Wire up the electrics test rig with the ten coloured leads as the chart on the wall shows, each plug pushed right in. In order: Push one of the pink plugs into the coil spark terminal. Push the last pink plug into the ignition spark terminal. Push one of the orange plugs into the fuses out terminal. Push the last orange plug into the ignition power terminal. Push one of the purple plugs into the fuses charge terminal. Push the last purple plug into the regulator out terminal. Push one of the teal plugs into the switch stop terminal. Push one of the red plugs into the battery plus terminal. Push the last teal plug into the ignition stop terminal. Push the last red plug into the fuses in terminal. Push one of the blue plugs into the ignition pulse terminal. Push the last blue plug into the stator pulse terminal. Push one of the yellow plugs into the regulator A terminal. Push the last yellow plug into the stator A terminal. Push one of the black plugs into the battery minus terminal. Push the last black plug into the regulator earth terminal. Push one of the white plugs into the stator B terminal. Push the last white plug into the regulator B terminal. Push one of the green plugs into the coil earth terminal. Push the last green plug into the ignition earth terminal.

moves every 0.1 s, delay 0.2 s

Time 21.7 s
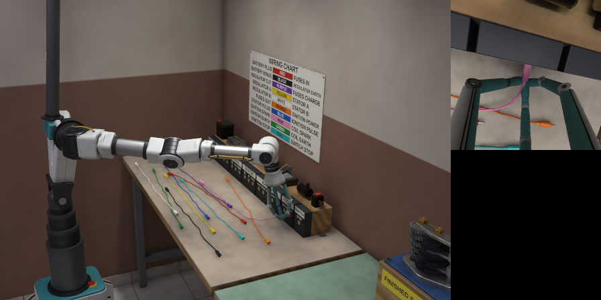C520 R554731708522598498511496401001t500488697i502502700m494502701e448666713

Rt500494500i496496496m507497496
Rt500495499i505501499m498502499
hold
Rt500493501i505501501
Rt500493501i509496501m503498498
Rt500496501i508495500m505496497
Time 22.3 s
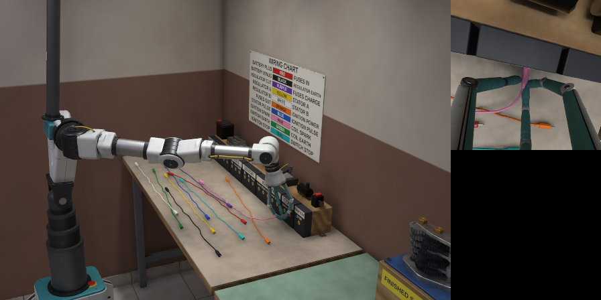C520 R556731709523597499511496401011t500483696i503507699m490506701e448666713

Ri507494500m506494497
Rt500501500i502494499m507493497
Rt500501500i499494499m507492497
Ri496495499m505492498
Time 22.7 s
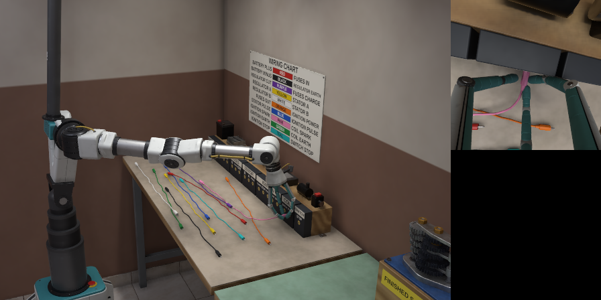C520 R556731709523597499510496401016t500478697i510505700m492506699e448666713

hold
hold
hold
hold
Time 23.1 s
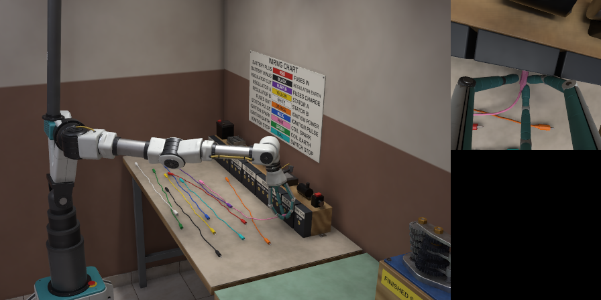C520 R556731708523597499510496401013t500479697i509503700m492504700e448666713

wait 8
R487504498501501501500t500500502i498501499m505497499e499486483
R486501500501500500500e497475473
R488496502501499499500t500501502m505498500e495475472
Rt500503500m504498500e497488484
Rt500504500i499500500m500499500
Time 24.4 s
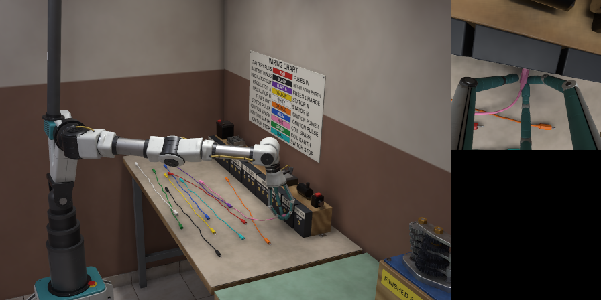C520 R555733708522598499509497400010t500479699i508504699m497502699e447661710

Rt500505500i500499500
hold
Rt500504500
Rt500505500
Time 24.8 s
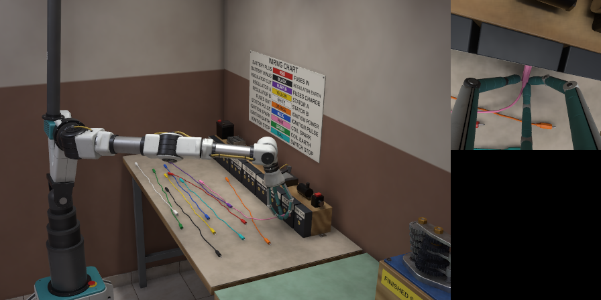C520 R555731708524597500510497401009t500483699i508506700m496505701e446656704

Rt500505498i493495497m508493496
R495496502t500511496i485490494m516488492
Rt500517493i478485489m524483487
R494499502500501501500m523484488
R497497505500500500500e505520523
R499494508e504521524
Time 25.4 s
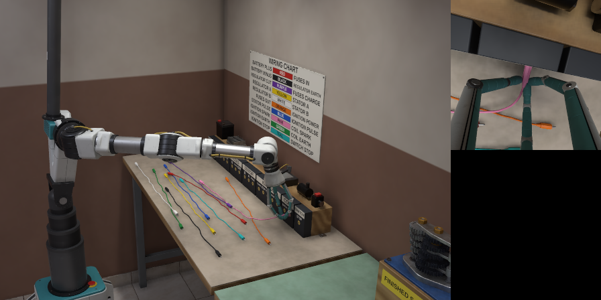C520 R555731708524597500511497401004t500487699i505506699m499504700e446657705

R500493508
Re501513511
hold
hold
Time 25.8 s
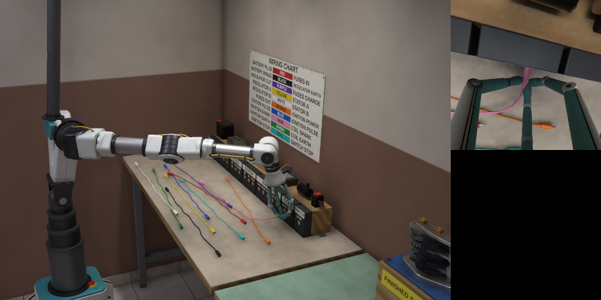C520 R555731709522597499510497401004t500487698i505507699m498504700e447660710

hold
hold
hold
hold
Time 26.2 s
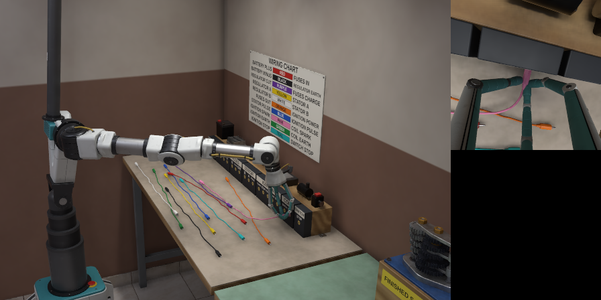C520 R555731709522597499511497401004t500488698i503508699m498504701e448662711

hold
Rt500495500i504496501m495501499
Rt500496499
Rm496500499
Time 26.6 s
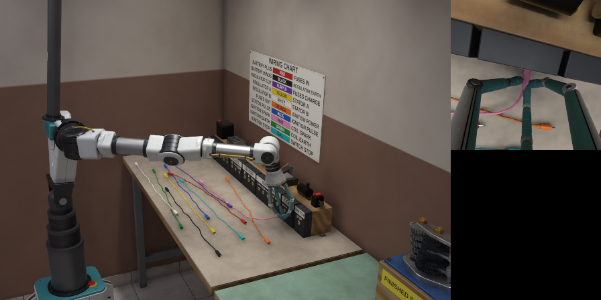C520 R556731709522597499511497401004t500488698i503508699m497504701e448662711

Rt500495499i505494500m498496498
R492497503t500492501m499493498
Ri503492499m500491497
Rt500497501i502492499m503489497
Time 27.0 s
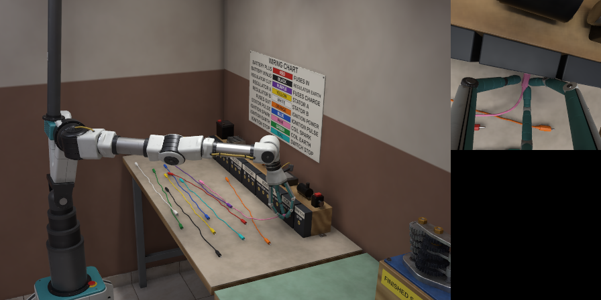C520 R557730710524597499510497401015t500481697i507508700m490508701e448661711

Ri501492498m505488496
Ri501492499m506488496
hold
hold
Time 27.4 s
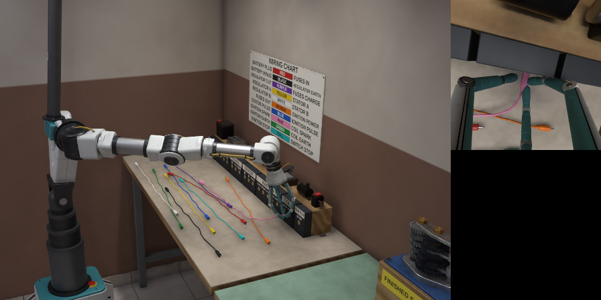C520 R557730709524597499510497401015t500477698i507505699m491506700e448661711

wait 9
R485503502501500501500t500502501i501500500m501499499e498495488
R484501503500500500500e495487478
R486497504500499499500t500503501m500499500
R490493504t500504500i499498499
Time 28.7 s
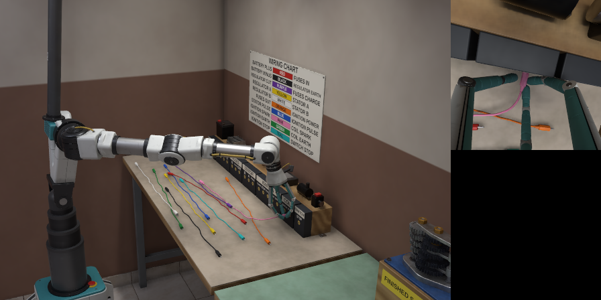C520 R557731709523597499510497401015t500477699i508505699m492506700e448661710

Rt500504500
Rt500505500i497498499
Rt500504500i498497499
Rt500504500
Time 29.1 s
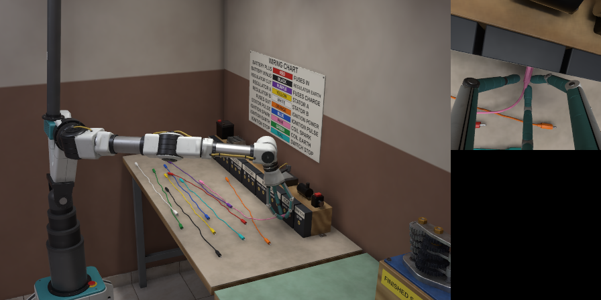C520 R555731709524597499511497401017t500482699i513509701m493509700e446655703

Rt500504500
R494497502t500504500
R494496502t500504500
R495497502t500501499i496496498m502494498
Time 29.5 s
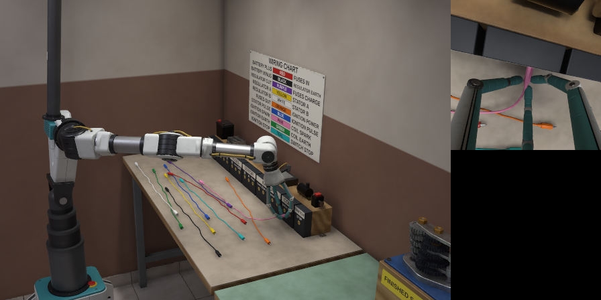C520 R555731710524597499511497401014t500487699i512509701m493510701e446655703

R494502500500501502500t500507497i488491495m510489495
R497499503t500513495i481487491m518484491e506527531
R500495508500500500500t500517494i477485490m521483489e507533534
R500493509500499499500e503529526
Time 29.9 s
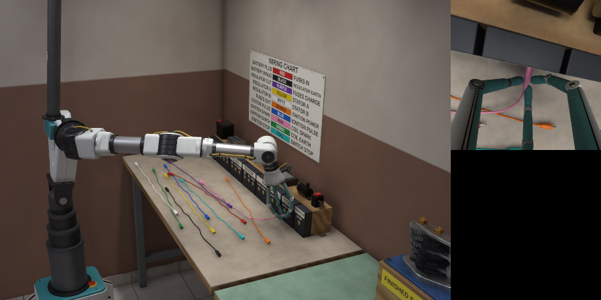C520 R555731709524597499511497401011t500489699i511508700m493509700e446656704

Ri481485491
hold
hold
hold
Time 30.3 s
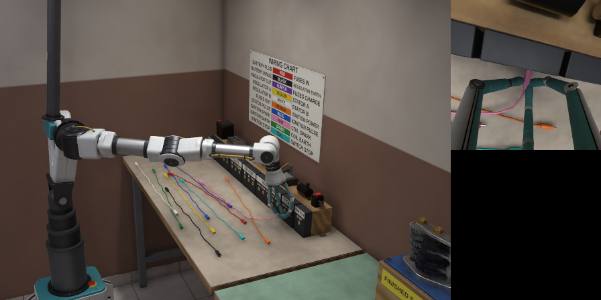C520 R555731710522598499511497401007t500490699i506509699m497509699e448664713

Rt500509497i491488496m511486494
Rt500497498i501497500m495494500
Rm494494500
Rt500497498i502496500m498493498
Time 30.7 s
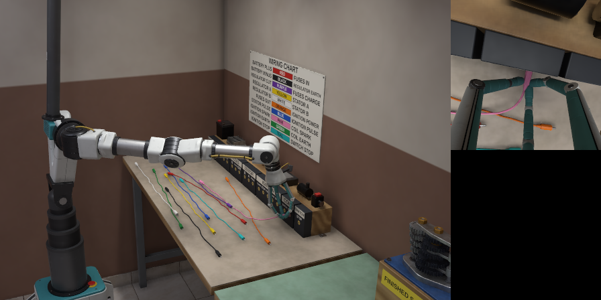C520 R556731710523597499511497401008t500490698i506510699m495510700e448665714

Rt500493500i501496500m504491497
Rt500491502i500496500m505491497
Rt500490502i499497500
hold
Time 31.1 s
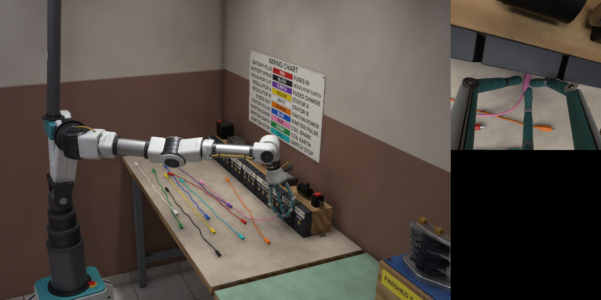C520 R557730710523597500511497401016t500483697i506510699m490512701e448665714

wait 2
Rt500498502i502492500m504491499
Ri501491500m504488498
Rt500499501i500491499m506488497
Ri499490498m506487496
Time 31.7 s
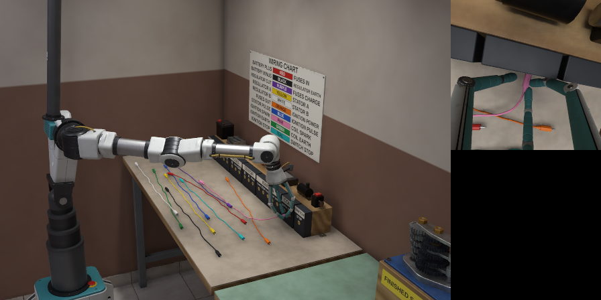C520 R557730710523597500511497401022t500474700i506510700m490511701e448665714

Ri499490498
Ri498490497m506487496
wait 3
R487502501501501501500t500506500i502498501m506493499e497479478
R486500503501500500500e493468467
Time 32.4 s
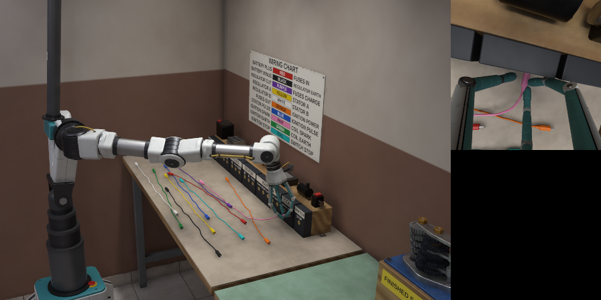C520 R557730710523597499511497401019t500474700i506507699m490509701e448665714

R486497505501499499500t500506499m507493498e494471467
Rt500506499i500497499m507492498e496490482
R492496506500499499500t500505500
Rt500504500m505489498
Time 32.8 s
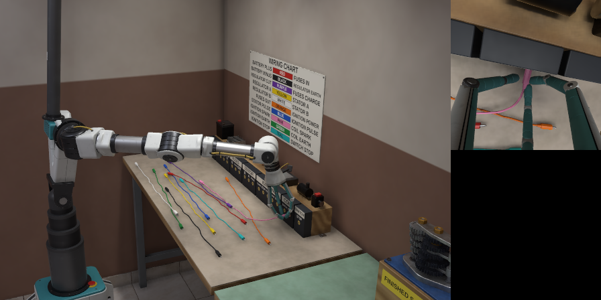C520 R555731710523597500510497401016t500480700i511509701m496509701e447655706

Rt500504500i498496498
Rt500505500
hold
R495496505t500504500i498497499
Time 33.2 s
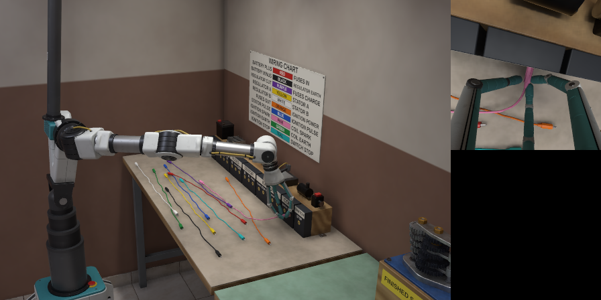C520 R555730710524597499511497401013t500486699i512509701m497510702e446654703

Rt500502499i495495498m505489496
R495498504t500509497i487490495m514484492
R496501502500501502500t500514494i480486491m521479488
R499497507500500501500t500516493i478485489m524478486e509539537
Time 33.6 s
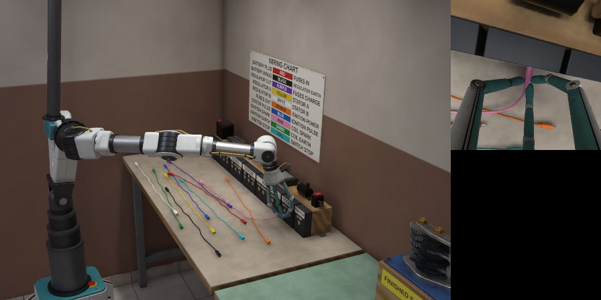C520 R555730710524597499511497401011t500490700i512509700m497510702e446654703

R500495510i479486490e506542539
R500494511t500516494e502530524
Re500518511
R498495508501499498500m523478486
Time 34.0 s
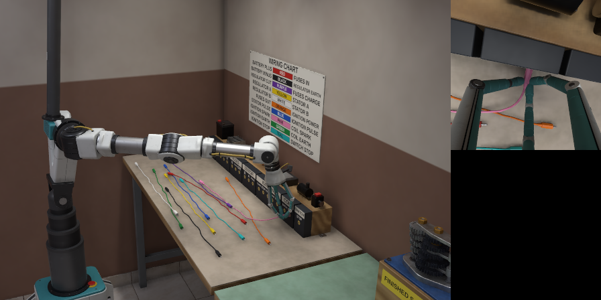C520 R555731710522598499510497401007t500491698i509508699m499509701e448661711

hold
R497496507
hold
hold
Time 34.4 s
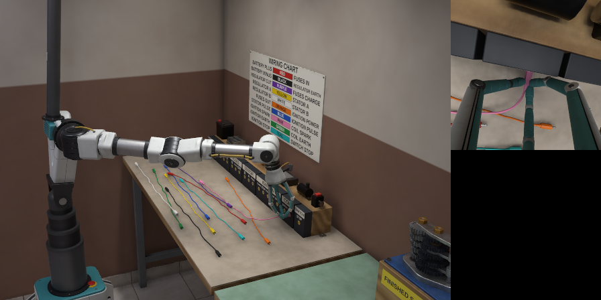C520 R556730710523597499511496401007t500493698i506510699m496510702e448665714

R489506499501502501500e496481479
R487503500501501500500e493470466
R488497503501499498500e492470462
R491494505e493487476
Re497498489
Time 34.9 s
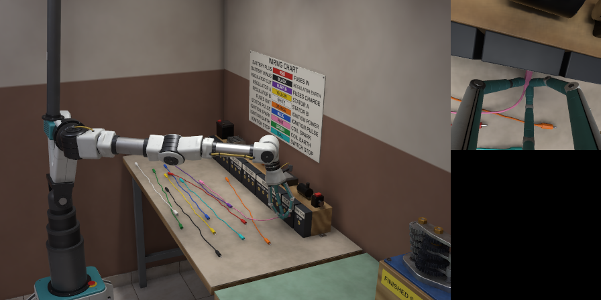C520 R555731710522597499509497400007t500492698i508509699m499509701e447660710

R495494507500499499500t500510496i481487492m516481489
Rt500504499i488491496m509485494
R495495506t500503500i490493497m507486495
hold
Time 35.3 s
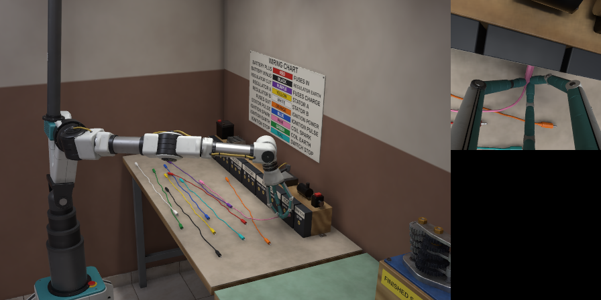C520 R554730709524597499511497401006t500494697i511508699m502509700e446654702

Rt500497499i499498500m497502500
Rm496502500
Rt500497499m495502500
Rt500495499i499496499m496498499
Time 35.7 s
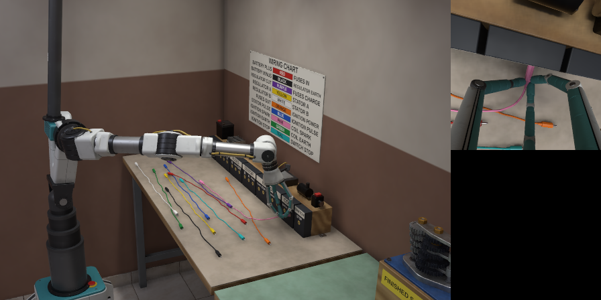C520 R554730710524597500511497401010t500492697i512510701m501512701e445654701

Rt500494500i499496499m497494499
Rt500492501i499497499m500491500
Rt500491501m500491501
hold
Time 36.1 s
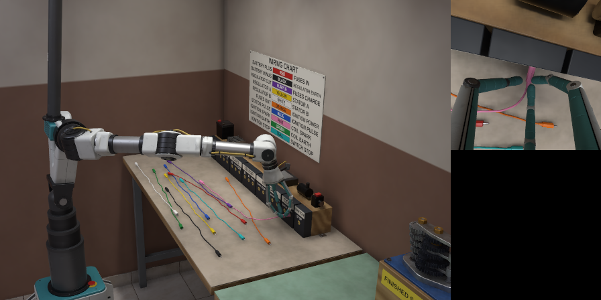C520 R554729711524597500511497401017t500486697i513511701m498513700e446654702

Rt500497501m503496500
Rm505494499
Rm506492497
Rm505490497
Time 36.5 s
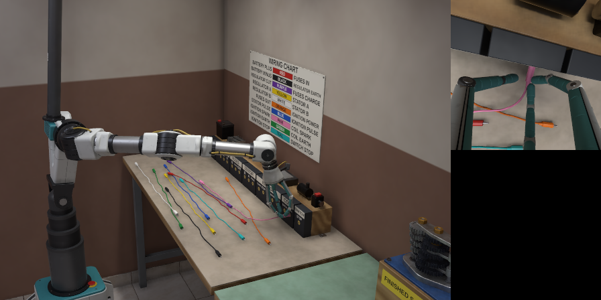C520 R554729710524597500511497401021t500478698i513511700m499513702e446654702

Ri499498500m504489497
Rm503489497
Rt500495501i500497499m498501500
Ri495492499m496503500
Ri496491499m495504501
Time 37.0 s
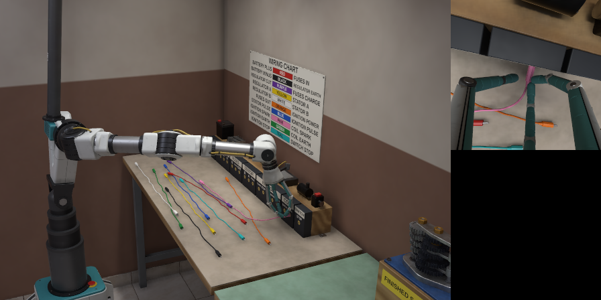C520 R554729710524597500511497401020t500478698i513510701m501511701e446654702

Ri497489499m494502501
Ri495488498m498500501
Ri494487497m502498500
hold
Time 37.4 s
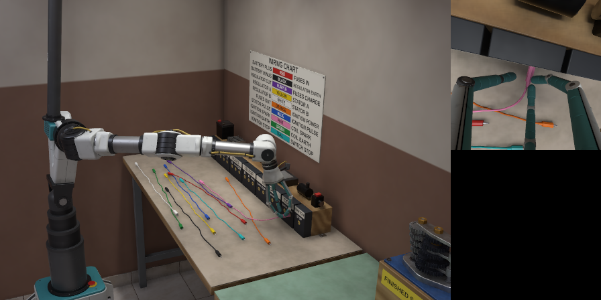C520 R554729710525597500511497401026t500473699i513510701m496515701e446654702

Rm503498499
hold
Ri495490497
hold
hold
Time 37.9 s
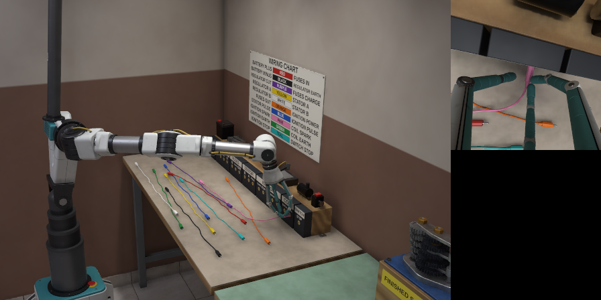C520 R554729710525597500511497401023t500473699i512510701m499512701e446654702

Rt500492500i501495498m492495499
Ri505497498
Rt500492500i507498499m492495499
Rt500496500i509500501m492495499
Rt500497500i506503502m492495499
Ri500505502m492495499
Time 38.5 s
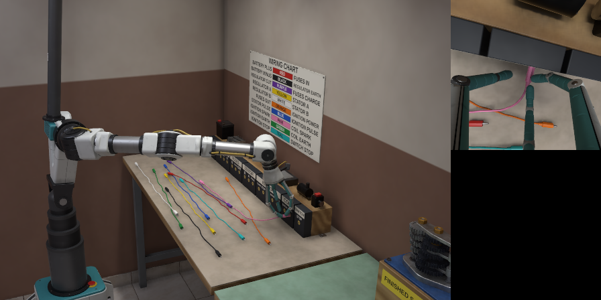C520 R554729710525597500511497401032t500465699i517509700m495512699e446654702

Ri495506501m491496500
Ri492505501m489497501
Ri496499500m487499503
Ri500496500m486499503
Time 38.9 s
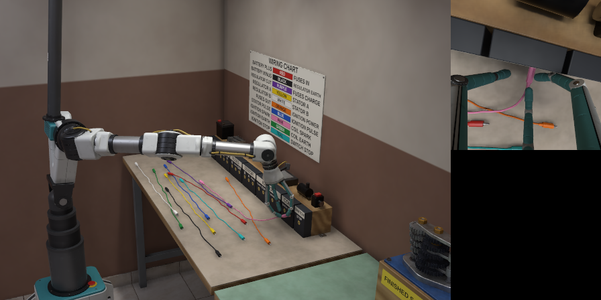C520 R554729711525597500511497401038t500462699i519514702m491512697e446654702

Ri502496499m489498502
Ri503498498m492498501
hold
Rm494498501
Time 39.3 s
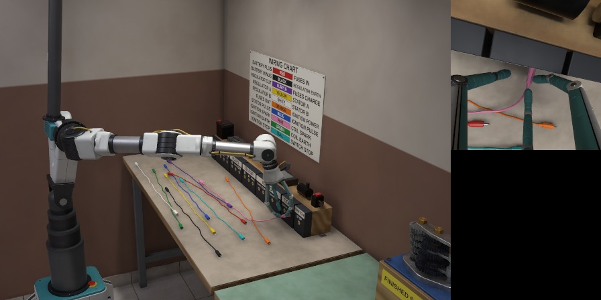C520 R554729711525597500511497401038t500462699i515512702m487513698e446654702

Rt500507500i495495500m502494501
Ri495496500
Rt500507500i495496500m502494501
Rt500506500i494494499m502494501
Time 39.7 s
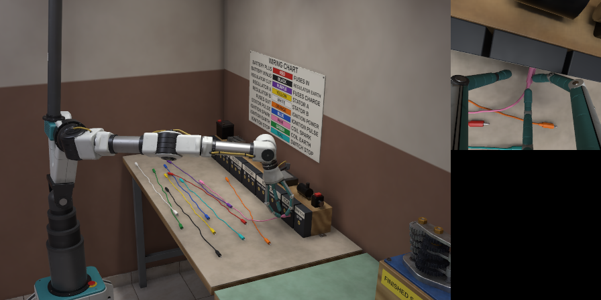C520 R554729711525597500511497401033t500466699i516510701m488512699e446654702

Rm503494500
hold
hold
hold
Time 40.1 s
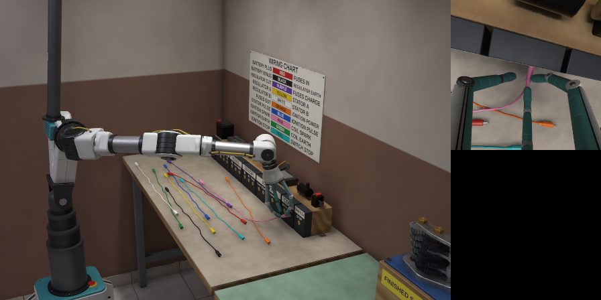C520 R554729710524597500511497401026t500474699i515509701m490510700e446654702

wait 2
R496489507500499499500
R494478511501497498500
R486471511502489497500e490487473
R475470505502480495500e482488450
R465475508502471495500m501499500e475491441
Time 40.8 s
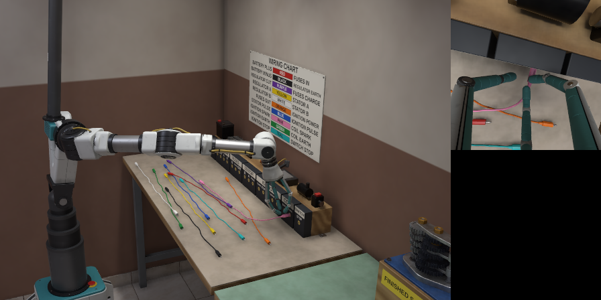C520 R554726713526597501513497401019t500474699i511505700m491506699e445652701

R458482525502465495500
R453490547502462497500
R452497563502461498500
R451500570502462499500
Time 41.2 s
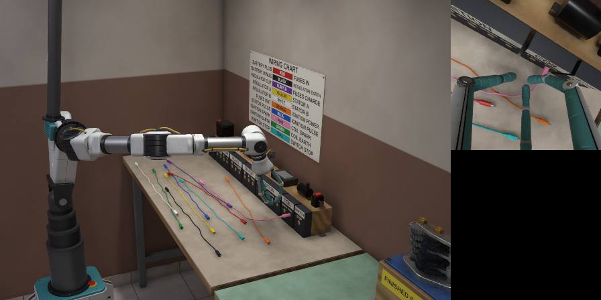C520 R544718718529595511543497410018t500474699i510504700m492504699e438647683

R452501572502462500500
R452501573502463500500e503503505
R452502574502463501500e508503513
R453501575502463500500e509501517
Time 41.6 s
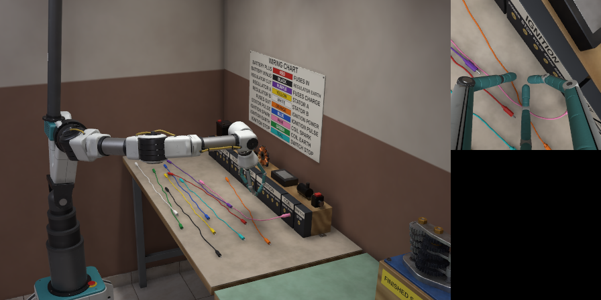C520 R528719741523594524576498435018t500474699i510504700m493504699e434647677

R452502575502463501500e514504524
R453503575502463501500e515503529
R453504575501463501500
R453505576502463501500
